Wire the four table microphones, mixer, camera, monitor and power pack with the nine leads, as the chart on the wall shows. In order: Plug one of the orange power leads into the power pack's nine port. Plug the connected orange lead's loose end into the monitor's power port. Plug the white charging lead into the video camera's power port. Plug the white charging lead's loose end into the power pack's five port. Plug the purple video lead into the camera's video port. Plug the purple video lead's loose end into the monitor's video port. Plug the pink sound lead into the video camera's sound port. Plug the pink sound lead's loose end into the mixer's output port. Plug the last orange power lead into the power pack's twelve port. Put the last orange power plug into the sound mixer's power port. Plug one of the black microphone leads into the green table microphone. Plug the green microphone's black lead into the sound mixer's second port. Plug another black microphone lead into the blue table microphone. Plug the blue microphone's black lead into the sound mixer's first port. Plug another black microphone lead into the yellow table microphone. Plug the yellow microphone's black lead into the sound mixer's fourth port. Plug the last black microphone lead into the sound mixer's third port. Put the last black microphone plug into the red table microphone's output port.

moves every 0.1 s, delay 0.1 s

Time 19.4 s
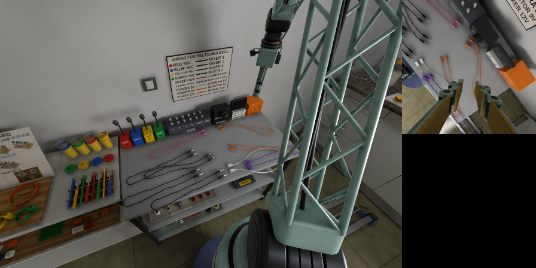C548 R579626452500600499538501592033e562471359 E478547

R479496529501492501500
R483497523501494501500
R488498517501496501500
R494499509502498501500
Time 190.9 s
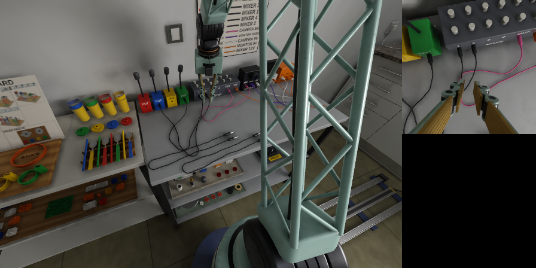C548 R510624431501599511600499498025e527457339 E478547

R515499475500517498500
R515500475500517498500
R514500475500518498500
R514499475500518498500
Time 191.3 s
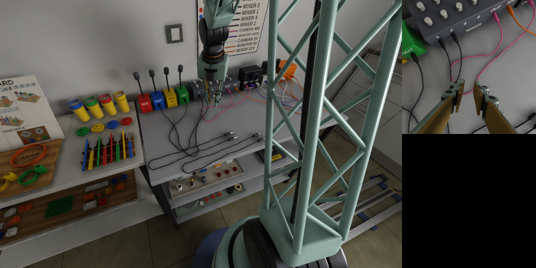C548 R516624420506599513596498471025e529453331 E478547

R514500475500517498500
R515500475500517498500
R515500475500518498500
R514500476500518498500
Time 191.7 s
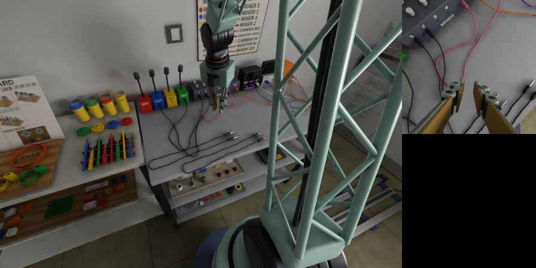C548 R523624408510599512585498447025e530450324 E478547

R514499475500517497500
R515500475499517497500
R515500475499518497500
R514500476499517498500
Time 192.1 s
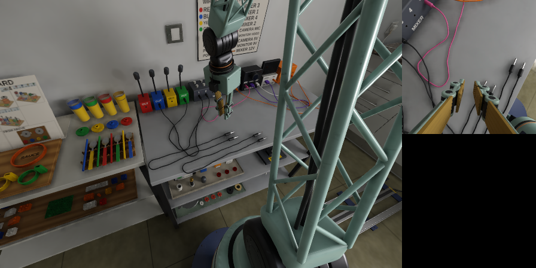C548 R529624397516598510567497426025e531447319 E478547

R512500478499515498500
R511500482499513498500
R506500490499508498500
hold
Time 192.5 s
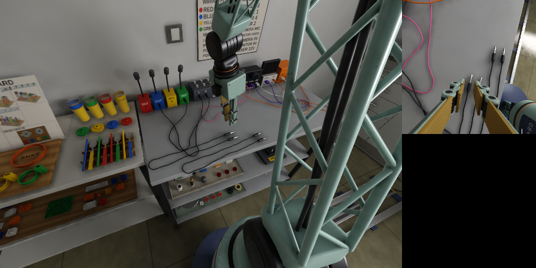C548 R535624388520598507548496412025e532446314 E478547

hold
hold
R498507499
R496515498
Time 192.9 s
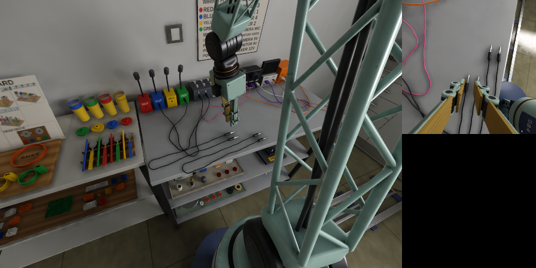C548 R535624387521598505545495411025e532446315 E478547

R494522498500501500500
R494525498
R495525498500501500500
R496523498
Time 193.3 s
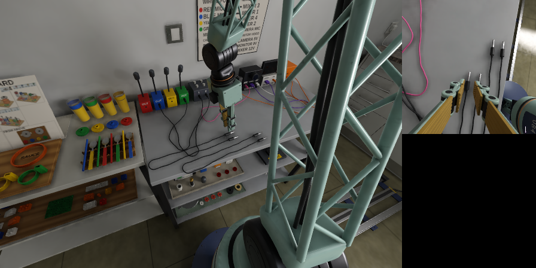C548 R533633386522598505544494411025e529449323 E478547

R497519499501501501500
R498516499
R499512499
R500508500
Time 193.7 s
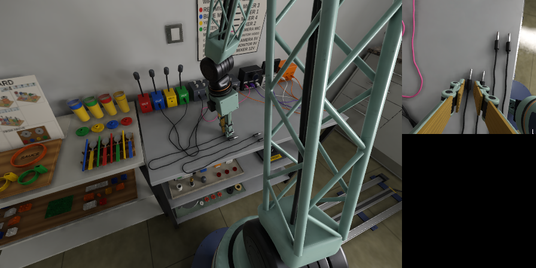C548 R532641386522598505543495410025e526453331 E478547

R500504500
R500502500500500500475
hold
hold
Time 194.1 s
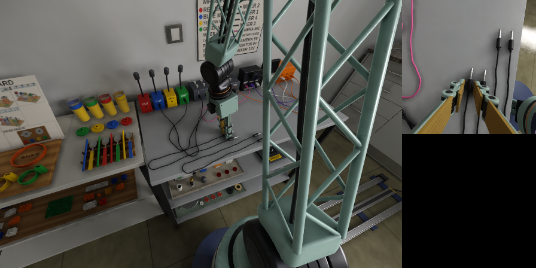C548 R531643386521598505543495410025e526454333 E478547

hold
hold
hold
hold
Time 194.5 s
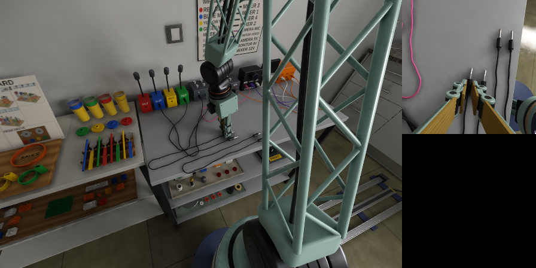C548 R531644386521598505543495410012e526454333 E478547

hold
R500492499
R500482500500499500500
R497472501500494500500
R493469504500488500500
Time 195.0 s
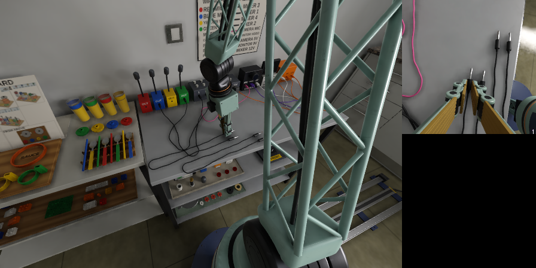C548 R531640386521598505544495410012e527452329 E478547

R485471508500484500500
R479476512500483500500
R473483515500482500500
R470489516500482501500
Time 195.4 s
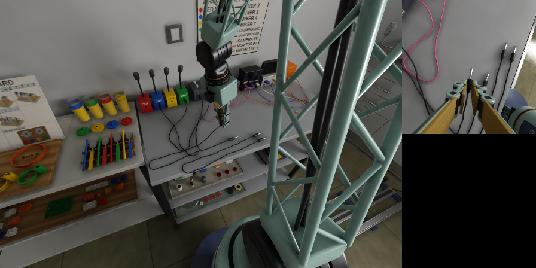C548 R526627389520597510562496422012e528447317 E478547

R469495517500482501500
R468498518501481502500
R467499518501481502500
R468500518501482502500
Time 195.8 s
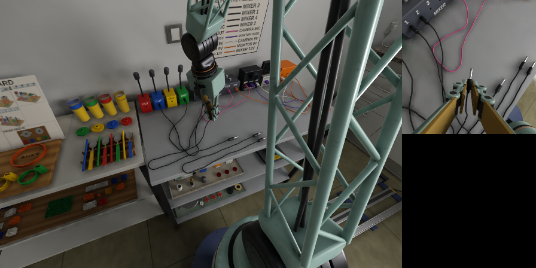C548 R512624396517597515582495442012e523447317 E478547

R468500517500482502500
R468500517501481503500
R468501517501481503500
R468500517501481502500
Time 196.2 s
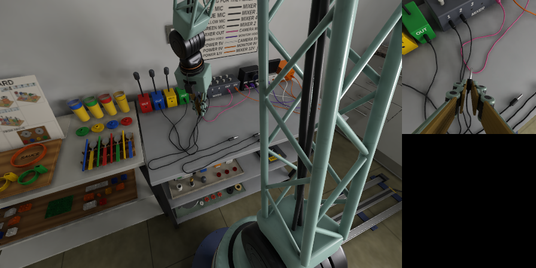C548 R498624404511598519594496467012e518449320 E478547

R468501517500482502500
R468501518501482502500
R468502519501481503500
R469503518501481503500
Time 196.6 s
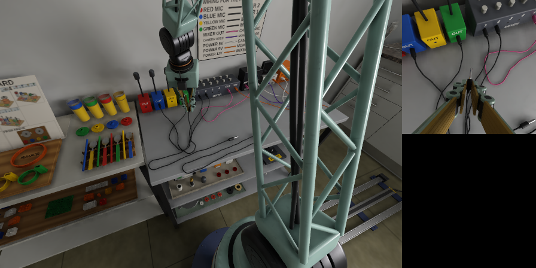C548 R484624411505598521600496495012e513452324 E478547

R470506520500482502500
R471509520500482502500
R476512520500484502500
R481515519501486503500
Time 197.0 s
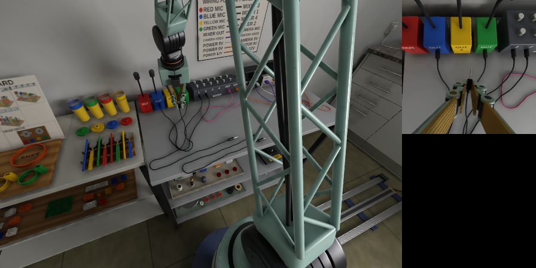C548 R470626420498598520597498523012e508457331 E478547

R487516516
R492515513501498502500
R496512510
R498509507
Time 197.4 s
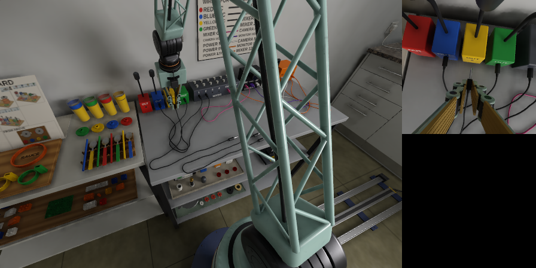C548 R464632427493598519594500535012e505462340 E478547

R499504503501500500500
hold
hold
R499500502
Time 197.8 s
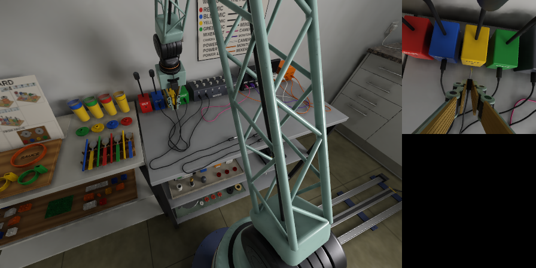C548 R463635429493598520594500535012e504464342 E478547

R498500506
R498500507
R498500507
R497499508
